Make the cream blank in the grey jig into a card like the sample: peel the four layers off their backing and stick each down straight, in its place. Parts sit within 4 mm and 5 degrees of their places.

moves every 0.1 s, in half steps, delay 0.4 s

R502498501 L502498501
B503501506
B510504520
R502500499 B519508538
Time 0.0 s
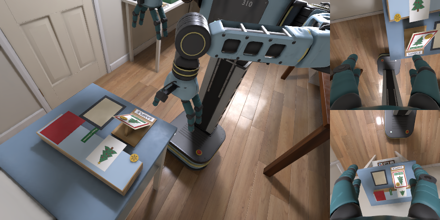C548 R493570415500600500576500435112t519434631i519566631m481566631r481434631e490497489 L518591331500600500424500565112t519566631i519434631m481434631r481566631e595536333

B527511552
B530512558
R504500495 B529512556
B523510546
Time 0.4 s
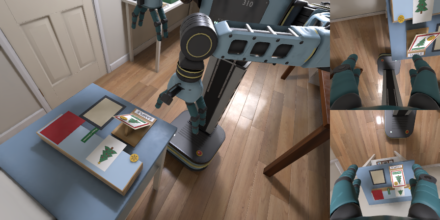C548 R493569410500600499578499438112t519434631i519566631m481566631r481434631e489497485 L521590326500600500422501562112t519566631i519434631m481434631r481566631e596536331

B515506530
hold
L501496511
hold
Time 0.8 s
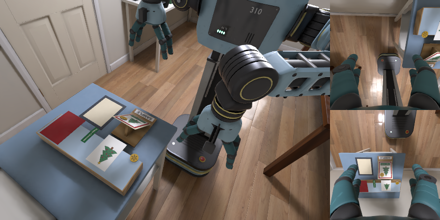C548 R496570379500600501587500451112t519434631i519566631m481566631r481434631e480496456 L538592302500600501412500548112t519566631i519434631m481434631r481566631e611536321

hold
hold
hold
hold
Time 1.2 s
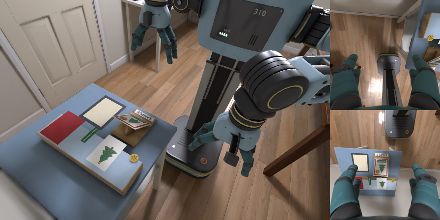C548 R499569375500600500589500455112t519434631i519566631m481566631r481434631e478497447 L543591299500600500411500545112t519566631i519434631m481434631r481566631e617536319

hold
hold
hold
hold
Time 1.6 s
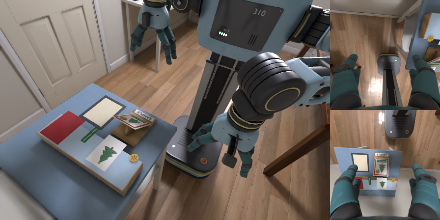C548 R498570374500600500589500454112t519434631i519566631m481566631r481434631e478497446 L542591298500600500411500545112t519566631i519434631m481434631r481566631e616536319

hold
R502500501
R503510503e499510498 L503510503e498512499
R503526503e499528498 L501526502e498528499
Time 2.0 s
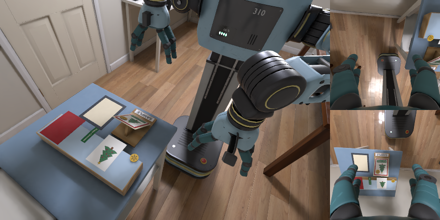C548 R498570375500600500589500454112t519434631i519566631m481566631r481434631e478497446 L542591299500600500411500545112t519566631i519434631m481434631r481566631e617536319

R501544502e499542496 L502544501e498546499
R502558501e500548494 L502558501e498554499
R502558501e500550494 L502558501e498554499
R502552501e499550496 L502554501e498552499
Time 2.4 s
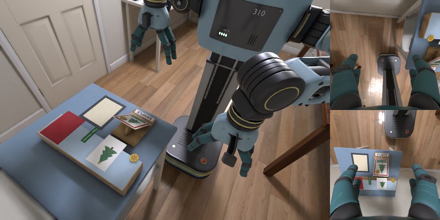C548 R498571375500600500589500454112t519434631i519566631m481566631r481434631e478497446 L543592299500600500411500545112t519566631i519434631m481434631r481566631e617536319

R501548502e501550498 L504548501e498550499
R501546502e501550498 L503546503e498550499
R503548503e501550498 L503548503e498552499
R502546501e501550498 L502546501e498550501
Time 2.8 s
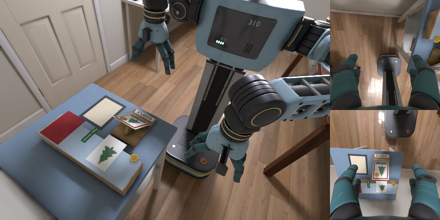C548 R498581375500600500589500454112t519434631i519566631m481566631r481434631e478505446 L542602299500600500411500545112t519566631i519434631m481434631r481566631e617545319

R502538501e502550501 L502538501e498548501
R502522501e500534500
hold
hold
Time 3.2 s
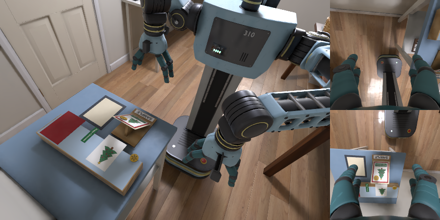C548 R498589375500600500589500454112t519434631i519566631m481566631r481434631e478514446 L543611299500600500411500545112t519566631i519434631m481434631r481566631e617554319

hold
hold
L484516499493500504500
L463534499485502508500
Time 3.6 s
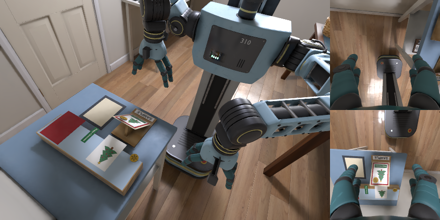C548 R498593375500600500589500454112t519434631i519566631m481566631r481434631e478520447 L542615299500600500411500545112t519566631i519434631m481434631r481566631e617559319

L438556498475502514500
L420570495470504518500
L410578494465504521500
L407580496463504520500
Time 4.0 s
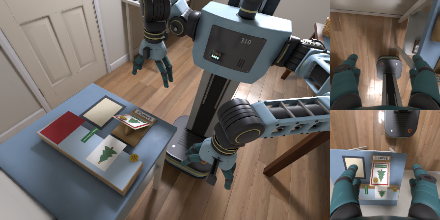C548 R498593375500600500589500454112t519434631i519566631m481566631r481434631e478520446 L541616299499600498411500545112t519566631i519434631m481434631r481566631e616560319

L415572498465504519500
L425562499470504518500
L443550502477504516500
L458538502481502513500
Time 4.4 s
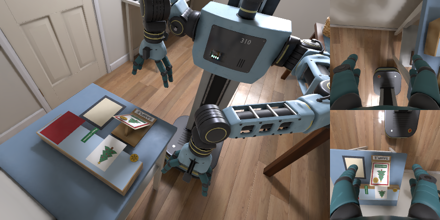C548 R498593375500600500589500454112t519434631i519566631m481566631r481434631e478520446 L527629297490598481412500547112t519566631i519434631m481434631r481566631e609564320

L474524503487502509500
L485514502
L494506500495502503500
hold
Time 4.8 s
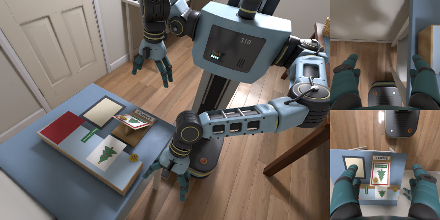C548 R498593375500600500589500454112t519434631i519566631m481566631r481434631e478520446 L514639296481592465413500548112t519566631i519434631m481434631r481566631e599570324

hold
hold
hold
hold
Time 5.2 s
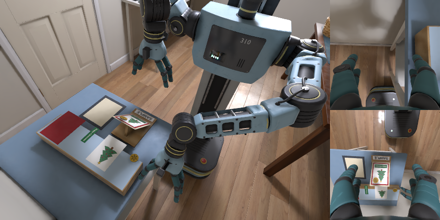C548 R498593375500600500589500454112t519434631i519566631m481566631r481434631e478520446 L510642296478589461413500549112t519566631i519434631m481434631r481566631e596572326

L503498503
L505496504
hold
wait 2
L494502505500498500500
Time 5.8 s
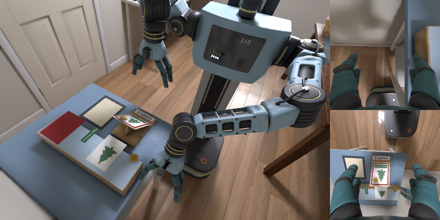C548 R498593375500600500589500454112t519434631i519566631m481566631r481434631e478520446 L510642296478589461413500549112t519566631i519434631m481434631r481566631e596572326

L485506508
L478506512
L473504515
L468500516499500502500
L464500516
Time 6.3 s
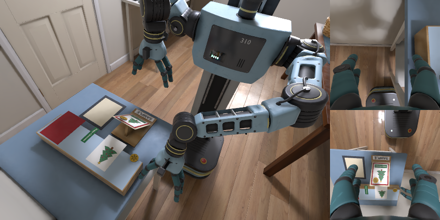C548 R498593375500600500589500454112t519434631i519566631m481566631r481434631e478520446 L510642296478589461413500549112t519566631i519434631m481434631r481566631e596572326

L459500519t500506498r500506498
L459500519t500509497r500510497
L465500519t500512496r500513496
L474498517t500514495r500515494
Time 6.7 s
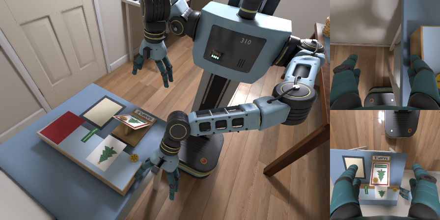C548 R498593375500600500589500455112t519434631i519566631m481566631r481434631e478520446 L506643298478589460412500548111t518561633i519434631m481434631r481561633e592574329

Lt501514494r500515493
Lt501514494r500515493
L501494504t501514494r500515494
L506490502t500513494r500514494
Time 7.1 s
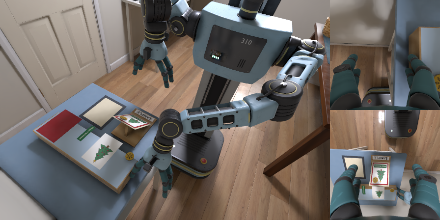C548 R499593374500600500589500455112t519434631i519566631m481566631r481434631e478520446 L501643300478589460412500548108t518559634i519434631m481434631r481558634e586575334

L508490500t500511495
hold
Lt500506497r500507496
Lt500504497r500505497
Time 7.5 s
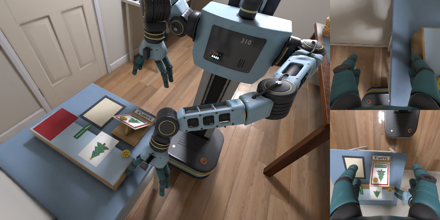C548 R498593374500600500589500454112t519434631i519566631m481566631r481434631e478520446 L499643300478589460412500548112t519565631i519434631m481434631r481565631e585576335

Lt500503498r500504498
R499500502t500506500i500494500m500494500r500506500 L498492506t500502499r500503499
R489506501498494506500t500512500i500488500m500488500r500512500e488512497 L501474504r500503499
R475514499497486512500t500512500e477524500 L501450502t500501500r500502499
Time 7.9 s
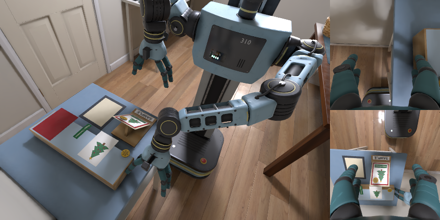C548 R498593375500600500589500454112t519434631i519566631m481566631r481434631e478520446 L500642300478589460412500548112t519571629i519434631m481434631r481571629e586575333

R457524498495476517500t500511500i500489500m500489500r500511500 L507418498t500501500r500502499
R442532498494470521500t500511500i500489500m500489500r500511500 L514396496t500499501r500501500
R434536497493466525500t500511500i500489500m500489500r500511500 L524384490t500496502r500501500
R435536495492464527500t500511500i500489500m500489500r500511500 L534384485t500496502r500496502
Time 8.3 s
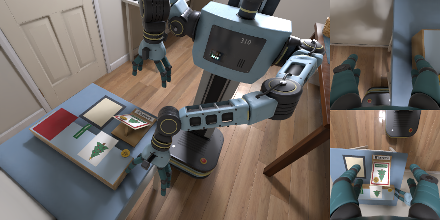C548 R497594374499600500590501456099t519443631i519558632m481558632r481442632e478521446 L500640300478589460412500548112t519570629i519434631m481434631r481570630e586574333

R435536495492464529500t500511500i500490500m500490500r500510500 L546388478t500497501r500495502
R432536497492464529500t500511500i500489500m500489500r500511500 L556396473
R432538499492464529500t500512500i500489500m500489500r500511500 L561412470
R432538499492464529500t500512500i500489500m500489500r500511500 L561432470
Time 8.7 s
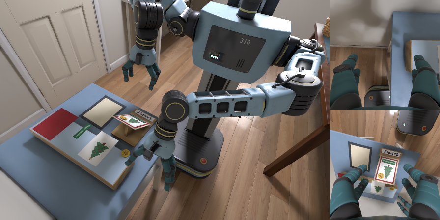C548 R486600374487599494596511473074t519456631i519546632m481546632r481454632e474526448 L502622299477589460413500549112t519569630i519434631m481434631r481571629e590566330

R432538497492464529500t500512499i500488499m500488499r500512499 L553458476
R432538497492464529500t500506499i500488499m500488499r500512499 L543478481
R432538499492464527500t500504500i500494500m500494500r500506500 L527490487
R432536499492464527500i500495500m500495500r500505500
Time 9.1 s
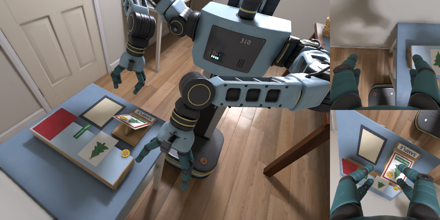C548 R473607372474595485596526494048t519470632i519534632m481534632r481466632e471530451 L511605294477589460413499549112t519566631i519434631m481434631r481567631e599557326

R432536499492464529500t500506499i500491498m500491498r500509498
R432538499490466528500t500501500i500499500m500499500r500501500 L504498501
R432538499490466528500i500499500m500499500r500501500
R432538499492464527500i500502501m500502501r500498501
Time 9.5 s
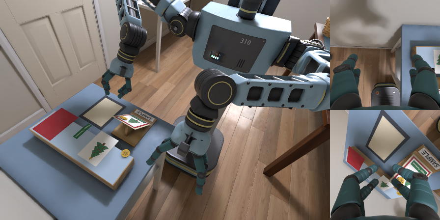C548 R460614371464589473590540513028t519479631i519523631m481523631r481477631e469535455 L518601291477589460413499549112t519566631i519434631m481434631r481567631e606554323

R432538499492464527500
R430538498492464529500
R430538498492464529500
R430538498492464527500
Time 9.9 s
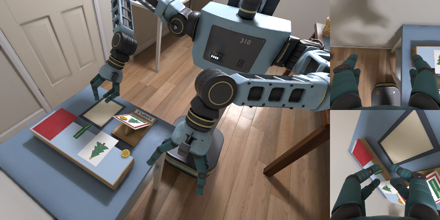C548 R448621370457581460578555529023t519481631i519519631m481519631r481481631e467540460 L518601291478589460413500549112t519566631i519434631m481434631r481567631e607554323

R430538498492464527500
R432538497492466527500
R439536495493470525500e489572517
R447532495494474521500e490572512
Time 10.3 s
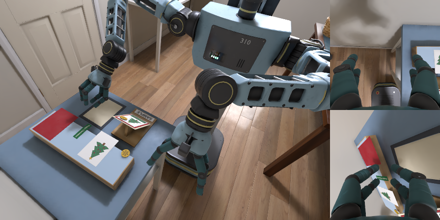C548 R435628369456572446560568541024t519480631i519520631m481520631r481480631e466546462 L518601291478589460413500549112t519566631i519434631m481434631r481567631e607554323

R460524494495478517500e493560508
R471518493496484513500
R483510495497490510500
R490506497498494506500
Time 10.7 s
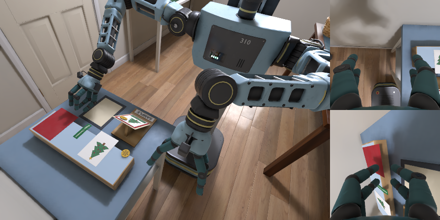C548 R423634367458562434540578548024t519480631i519520631m481520631r481480631e464556465 L518601291478589460413500549112t519566631i519434631m481434631r481567631e607554323

hold
hold
hold
hold
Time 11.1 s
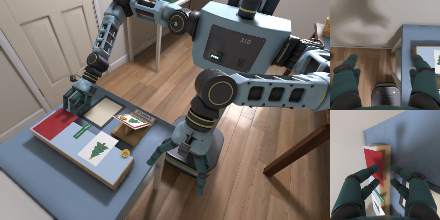C548 R417638366460558429529581550024t519480631i519520631m481520631r481480631e463564466 L518601291478589460413500549112t519566631i519434631m481434631r481567631e607554323

hold
R503496503
R505496504
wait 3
R498498493
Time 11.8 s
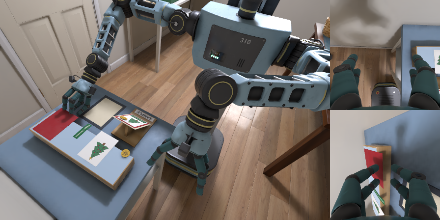C548 R417638366460558429528582550024t519480631i519520631m481520631r481480631e462565466 L518601291478589460413500549112t519566631i519434631m481434631r481567631e607554323

R492498483e495532496
R490498478499500502500
R492498479t500505500i500495500m500495500r500505500
R494498486
